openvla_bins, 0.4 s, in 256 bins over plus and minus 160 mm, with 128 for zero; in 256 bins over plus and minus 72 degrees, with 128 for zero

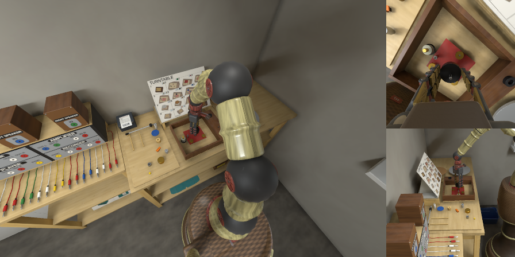R 15 3 979, 0 60 80, 40 -74 55, 56. Base. Camera 899, 0 -59 -80

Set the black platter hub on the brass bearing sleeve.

128 132 134 128 128 128 89 128 128 128
